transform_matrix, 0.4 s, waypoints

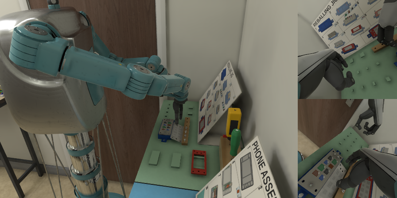R 470 70 59, -7 -23 -97, 25 94 -24, 64, tips 15 7 125, 21 86 125, 4 86 125. L 480 272 87, 1 -1 -100, -100 0 -1, 8, tips 18 -31 106, 18 -64 108, 6 -43 74. Base. Camera 328 -820 624, 1 89 -45, 100 -4 -6
right matrix: -0.966 0.248 -0.068 0.470 0.257 0.938 -0.233 0.070 0.006 -0.242 -0.970 0.059; gripper: 0.064; thumb: 0.015 0.007 0.125; index: 0.021 0.086 0.125; middle: 0.004 0.086 0.125
left matrix: 0.004 -1.000 0.005 0.480 -1.000 -0.004 -0.006 0.272 0.006 -0.005 -1.000 0.087; gripper: 0.008; thumb: 0.018 -0.031 0.106; index: 0.018 -0.064 0.108; middle: 0.006 -0.043 0.074
base: 0.000 0.000 0.000

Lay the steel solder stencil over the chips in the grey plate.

right matrix: -0.966 0.250 -0.063 0.470 0.258 0.938 -0.232 0.069 0.001 -0.241 -0.971 0.056; gripper: 0.065; thumb: 0.015 0.006 0.125; index: 0.021 0.087 0.125
left matrix: 0.004 -1.000 0.006 0.480 -1.000 -0.004 -0.007 0.271 0.007 -0.006 -1.000 0.087; thumb: 0.018 -0.030 0.106; index: 0.017 -0.064 0.108
